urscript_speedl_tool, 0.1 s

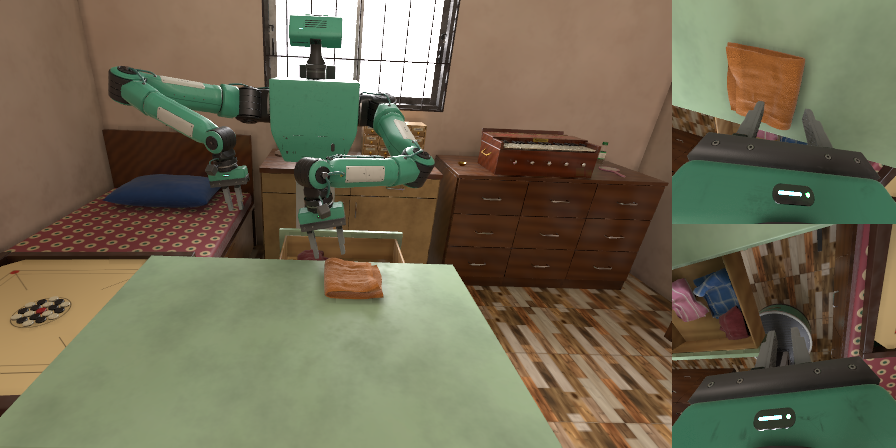R -301 426 1083, 15 99 -1, -99 15 -1, 22. L 1 441 831, 22 98 -1, -98 22 0, 57. Base. Camera 1320, 2 40 92, 100 -4 0

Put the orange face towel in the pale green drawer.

speedl(in_tool([0.000, 0.000, 0.000, 0.00, 0.00, 0.00]), a=5) # right
rq_move(205) # right
speedl(in_tool([-0.011, 0.013, 0.113, -0.08, -0.01, 0.00]), a=5) # left
rq_move(122) # left
set_base([0.000, 0.000, 0.00])
